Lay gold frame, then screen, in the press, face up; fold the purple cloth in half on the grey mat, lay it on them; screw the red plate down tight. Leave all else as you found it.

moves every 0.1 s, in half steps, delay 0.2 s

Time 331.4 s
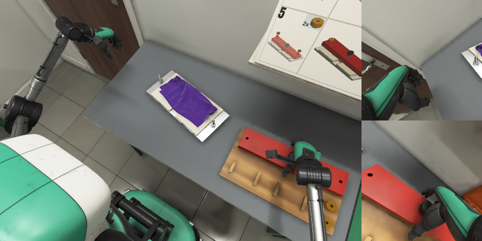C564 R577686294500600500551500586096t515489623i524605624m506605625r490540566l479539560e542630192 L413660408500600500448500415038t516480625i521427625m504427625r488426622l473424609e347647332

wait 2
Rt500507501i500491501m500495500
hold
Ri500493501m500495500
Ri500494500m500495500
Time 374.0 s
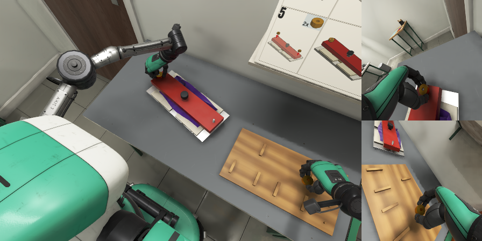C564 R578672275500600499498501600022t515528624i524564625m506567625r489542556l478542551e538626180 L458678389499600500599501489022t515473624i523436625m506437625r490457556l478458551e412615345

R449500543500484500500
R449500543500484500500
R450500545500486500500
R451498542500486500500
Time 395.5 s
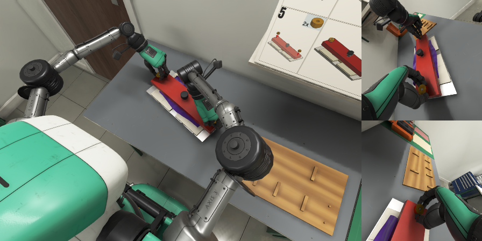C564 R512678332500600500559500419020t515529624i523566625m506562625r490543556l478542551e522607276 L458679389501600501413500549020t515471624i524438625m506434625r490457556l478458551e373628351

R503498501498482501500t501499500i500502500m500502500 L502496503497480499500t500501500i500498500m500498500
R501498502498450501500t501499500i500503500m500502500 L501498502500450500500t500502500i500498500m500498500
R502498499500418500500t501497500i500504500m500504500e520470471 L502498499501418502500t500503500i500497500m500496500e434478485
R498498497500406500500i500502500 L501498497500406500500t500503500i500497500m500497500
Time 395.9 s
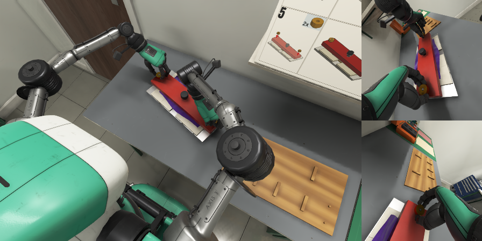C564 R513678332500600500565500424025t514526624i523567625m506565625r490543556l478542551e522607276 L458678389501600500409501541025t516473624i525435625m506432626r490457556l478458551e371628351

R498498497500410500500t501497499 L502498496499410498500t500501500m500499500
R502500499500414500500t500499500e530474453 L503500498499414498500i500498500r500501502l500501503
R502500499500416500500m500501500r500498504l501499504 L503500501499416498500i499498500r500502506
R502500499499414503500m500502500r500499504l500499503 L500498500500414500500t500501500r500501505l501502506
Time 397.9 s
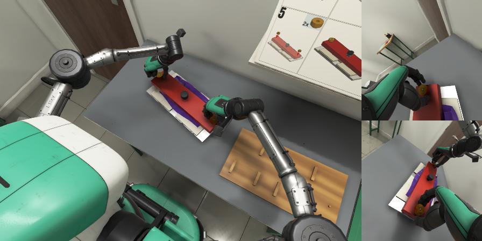C564 R514678332501600500426501567033t515523624i523571625m506571625r490540566l479539559e549622237 L458678390499600500596501472033t515477624i524429625m506429626r490460566l479461560e407616347

L497498499500500500500
L499498498
hold
hold
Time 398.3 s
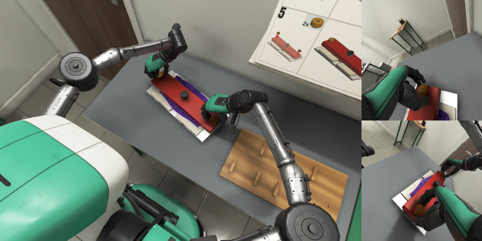C564 R513678333500600500414500552033t515523624i523571625m506571625r490540566l479539559e548624241 L458678390500600500600500490033t515477624i524429625m506429626r490460566l479461560e412618346

R500500500500502500500t500502500i500499500m500498500 L498500501500504500500t500499500i500502500m501503499
R500500500502506499500t500505500i500496500m500496500 L500498500500506500500t500496500i500505500m501506499
R499498498502508499500t500505500m500496500 L500498500500506500500m500505500
R499498498500508500500t500505500i500496500m500496500 L499500498500508500500t500496500i500505500m500504500
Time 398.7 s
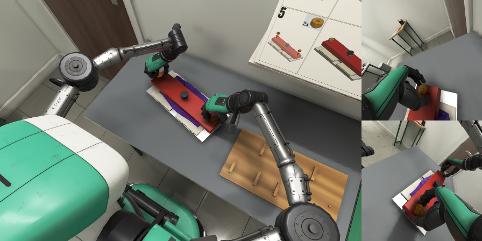C564 R513678333500600500415500552032t515523624i523570625m506570625r490540566l479539559e548624241 L458678390499600500599501489032t515477624i524430625m506430625r490460566l479461560e411618346

R500500500500514500500t500499500i500495500m500496500 L499500498500514500500t500502500i500505500m500499500e489488502
R500500500500524500500i501500500m500496500 L500498500500526500500i500505500
R501500497500552500500i500501500m500496500 L500498500500552500500t500495499i500501499m500503499
R501500497499578498500t501502500i500499500m501500500 L502500499501578497500t500489498i499503498m500506498r500500497l500500497e440468514
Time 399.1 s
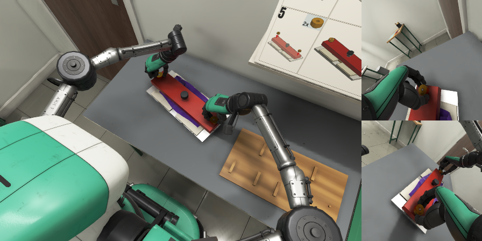C564 R513678333500600500418500557025t514526625i524567625m506566625r490540566l479539559e549623239 L458678390499600500599501484025t516475624i524435625m506434625r490460566l479461560e410617346

R499498498500586500500t501508498i499495499m500498499 L501498497501586497500t500487497i499504498m499507498l501500497
R499496498500584500500t502515496i499491498m500495497r500500497l500501498e499464479 L499496498500584500500t500488497i499505499m499507498r500500497
R499498498500582500500t502519494i499490497m499491496l501500497 L500496500500582500500t499487497i499506499m500507498r500500497l501499498
R497498499502586499500t503518495r500500497l501500497 L499496498502586499500t499485496i499507498m500508497l501500498e425482504
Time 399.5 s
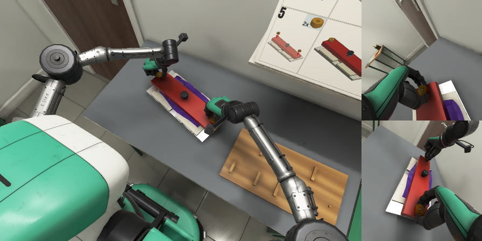C564 R514679333501600499449501586024t515526625i524566626m507564625r490540566l479539559e550619232 L459678390500600500583500444022t516473624i524437625m507435625r490460564l478461558e399611348

R497498499502590499500r500500497l501500498 L499496498502588499500r500500497l500500498
R497496499499594498500r500500497l500500498 L499496498499594498500t498484496r500500497l500500498e415496499
R497496499499600498500r500500497l500500498 L499496498499600498500l500500498
R498498501501602497500 L499496498501602497500e410514492
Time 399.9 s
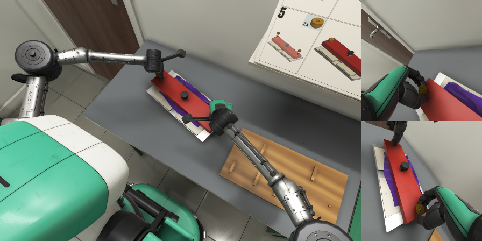C564 R514679332499600500518500598021t513528624i524564625m506563625r490540562l479539556e549614234 L459679390499600500526501403020t517472624i524438625m506436625r490460561l479460555e384608349

R498498501501602497500t504518495r500501497l500501498 L497496499501600497500m500509497r500499498l500499498
R498496501499596498500e461492585 L498496501501594497500e440514490
R498496501496590498500 L498496501501588497500
R499496503498586497500t505519495r499501499l500501499 L499496503501584497500t498486495m500510496r500499499l500499499
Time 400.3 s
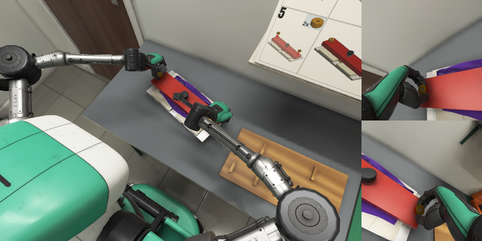C564 R514679332499600501579501561020t513528624i524564625m506562624r491540559l479539553e544612248 L459679389499600500454500411020t516471624i524437625m506435625r490460558l479460553e366610348

R499498503499582498500e463508561 L498496504501580497500
R501498502499580498500e457486555 L499496506501578497500e497548507
R501498502497586499500t506519495i498492498r500501499l500501499e444462554 L499496506500584500500r499498499e513572513
R501498502497592499500e438460552 L497496507500590500500
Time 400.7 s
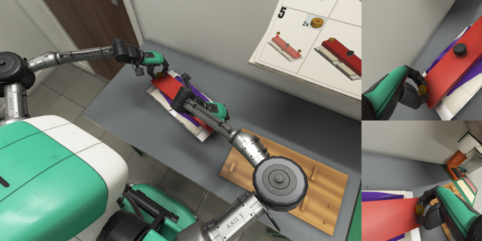C564 R513679332499600500600501503020t513528624i524564625m506562624r490542557l478541552e536613263 L459679389500600501410500456020t516472624i524438625m506435625r490459556l478458551e360614347

R501498502499596498500e443472545 L497496507499594498500
R503498501499598498500e454496540 L499496506497596499500
R504498502500570500500 L500496504497568499500
R504498502498530501500 L500496504499530498500
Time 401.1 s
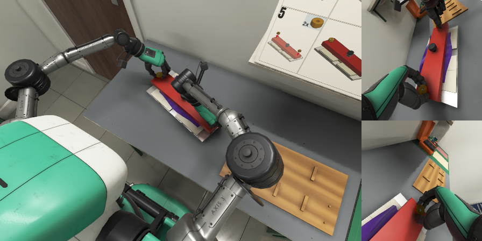C564 R513679332500600500581501441021t513528624i523564625m506562624r490542556l478542551e525606273 L458679389500600501402500519020t517472624i524438625m507435625r490457556l478458551e366625350

Lt496485496
hold
R500500500 L500500500500500500500
hold
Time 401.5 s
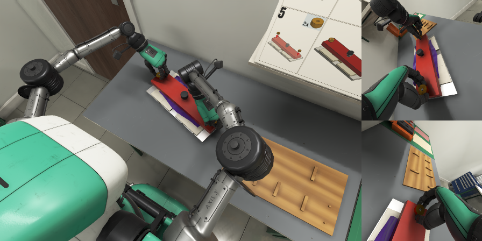C564 R513679332499600500559500419021t513528624i523564625m506562625r490542556l478542551e522608276 L458679389501600501413501549020t517471624i524437625m507435625r490457556l478458551e374627351

hold
hold
R500500500500500500500 L500500500500500500500
hold
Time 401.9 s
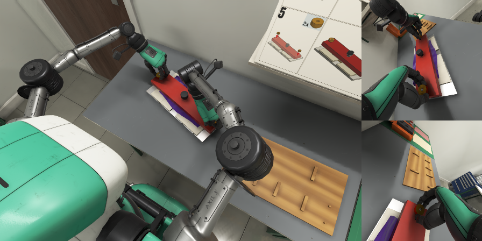C564 R513679332500600500559500419020t514528624i523564625m506562625r490542556l478542551e522608276 L458679389501600501413500549020t516472624i524438625m507435625r490457556l478458551e373627351

Ri499490497m500493498
hold
hold
R503498501498496501500t502510497i499494498m500496498 L502498503498496501500t498492498i500503499m500505498
R506498501498494501500t500501500i500499500m500500499 L501496506498490501500t500499500i500501500m500501500
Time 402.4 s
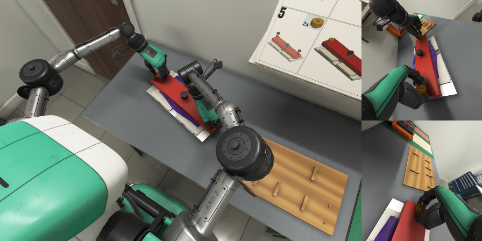C564 R512679332500600501559500419020t515528624i524564625m506562625r490542556l478542551e522607276 L458679388501600501413500549020t515472624i524438625m507435625r490457556l478458551e373627351

R506498501500492500500t500499500i500501500m500501500 L501496506498488501500t500501500i500499500m500499500
R504498502500482500500t500499500i500502500m500502500 L503496505500482500500t500501500i499499500m500499500
R503498501500450500500t501499500i500503500m500502500 L502498503500450500500t499502500i499498500m500499500
R500498500500418500500t501499500i500503500m500503500e518470472 L501498502500418500500t499502500i500498500m500498500e434478485
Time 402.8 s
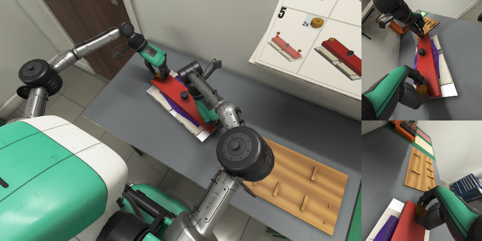C564 R513679332500600500562500422024t513526625i524565626m506563625r490542556l478542551e522607276 L458679389501600500411500545023t516473624i524437625m507433626r490457556l478458551e373627351

R499498498500408500500t501497500i500504500m500506500r500498502l500499501 L499496498500408500500t500503499i500498499m500497499
R499498498500412500500r500498506l500500503 L501496497501412497500
R501500497498416501500t501499500l500499504e529478456 L502500496499416498500t500501500i500498500m500498500r500501501l500500501
R500500500500418500500l501498506 L503500498499416498500i500498501r500502504l501502503e492468495
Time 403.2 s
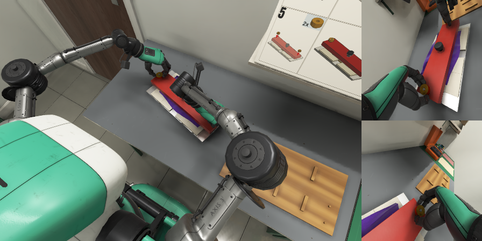C564 R513678332500600500595500469031t514523625i524569626m506569625r490541557l478541552e526602271 L458678390500600500401500488029t515476624i524433625m507431625r490457556l478458551e362623349

R500500500500416500500r500500502 L502500499500416500500i500498501l501503504e504480500
R499498498501408502500r500500502 L502496499500408500500r500501506l501502505
R499496498501402502500r500500502l500500502e546498422 L503498501500398500500i500499500
R499500498501398502500r500500502 L501500502501394502500r500500504l500500503
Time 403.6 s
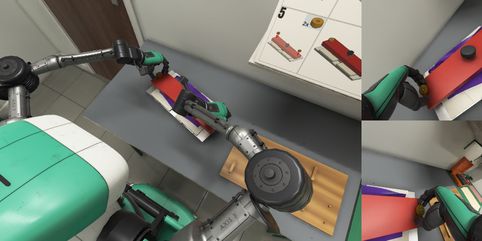C564 R514679332500600499595500531033t515523625i524570626m506571625r490540563l479539558e532598261 L459679390500600500426500433032t515477624i524431625m507430625r490459560l479461555e359619347

R500500500501396502500r500500502 L501500502501394502500
R502500499501398502500e544542416 L501500502499396503500r500500502l500500502
R503500501501402502500 L500502500499400503500r500500502
R503500501501412502500 L500500500499408503500e591494502
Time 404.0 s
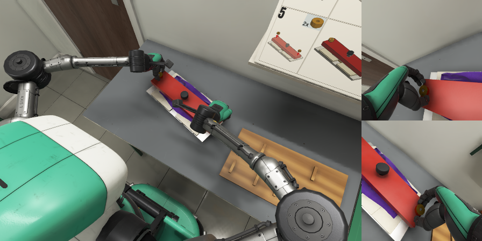C564 R513678332500600499556501583033t515523625i524570626m506571625r490540565l478539559e542600244 L459678390501600501484501401032t515477624i524430625m507430625r490459564l478461558e370617350

R502498503501420502500 L497500499499418503500
R502498503501426502500 L497500499497424502500
R502498503502426503500e515556493 L499502498497424502500e571514493
R501500502501424502500e515578502 L499502498499422503500e573504488
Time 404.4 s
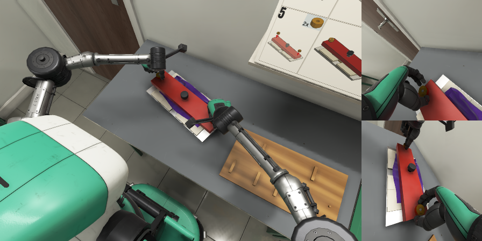C564 R513678332501600499485501599033t515523625i524570626m506571625r490540566l478539560e547606233 L459678390500600501555501417032t515477624i524430625m507430625r490459566l478461559e388616351

R503502501499420503500e508574521 L499502498499418503500e576492481
R503500501498412501500 L497500499498410501500e581492475
R498500501499418503500 L497498499498420501500e570502476
R496498500501452502500 L500498500500456500500
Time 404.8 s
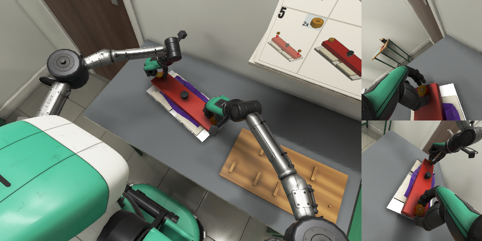C564 R514678333501600500434501575033t515523625i524571626m506571625r490540566l478539560e549619234 L458679390499600500593501462032t515477624i524430625m507430625r490459566l478461559e403617349

R497500499 L500500500500486500500
R499498498500498500500
hold
hold
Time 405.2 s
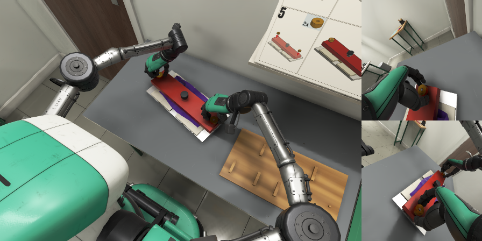C564 R513678333500600500414500552033t515523625i524571626m506571625r490540566l478539560e548623241 L458678390500600500600500491032t515477624i524430625m507430625r490459566l478461559e412618346

hold
hold
R500500500
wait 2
R500500500500504500500t500502500i500498500m501499500 L499500498500504500500t500499500i500502500m499502500
R500500500500506500500t500506500i500494500m501496500 L499498498500506500500t500495500i500505500m499505500
R502500499500506500500m500496500 L500498500500506500500m500505500
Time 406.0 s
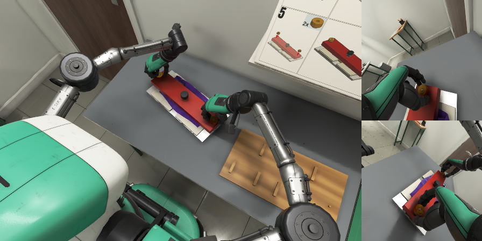C564 R513679333500600500414500552033t515523625i524571626m506571625r490540566l478539560e548623241 L458678390500600500600500490032t515477624i524430625m507430625r490459566l478461559e412618346

R499498498500508500500t500505500i500494500m500495500 L500498500500508500500t500496500i500505500m500505500
R499498498500514500500t500500499i500499499m500495500 L500500500500514500500t500501500i500505500m501500500
R500500500500524500500m500495500 L500500500500524500500i500505500
R502500499500550500500m500498500 L502498499500550500500t500495499i499501499m500503499
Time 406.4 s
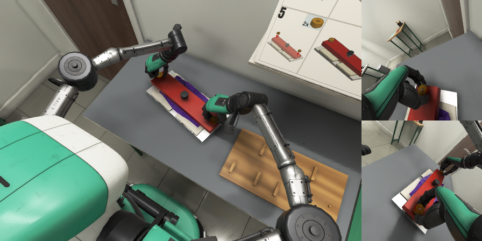C564 R514679333500600500417500556025t515527625i524567626m506566625r490540566l478539560e548623240 L458678390499600499599501485025t515474625i524435625m506434626r490459566l478461559e411617346

R501498497499574498500t501509498i499494499m500499499l501500499 L502498499502576499500t501488497i499504498m499507497r500500498l501500498e446464512
R500498496500584500500t501515497i499492499m500496498r500500497l501500497 L501498497502584499500t501484496i499505498m499509497r500500497
R498496497502584499500t502520495i498489497m499492496 L501496497500584500500t500485496i499507498m500509497r500500497l501499497
R497498499502584499500t503518495i498489497r500500497l501500497 L501496497499582498500t499484495i499507498m500509497r500500497
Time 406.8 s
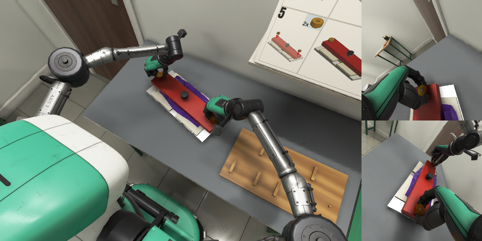C564 R514679333500600499435501576024t515526624i524566625m506563625r490540566l478539560e550620234 L459679390499600500591501459023t515473624i524437625m507434625r490459566l478461559e404613348

R497498499500586500500t504517495r500500497l500500498 L501496497499584498500r500500497l501500498e428480505
R497498499500588500500l500500498 L501496497502588499500r500500497l500500498
R497498499501594497500t505518495r500500497l500500498 L501496497502594499500t498484496r500500497l500500498
R497498499501600497500 L499496498499600498500e408504496
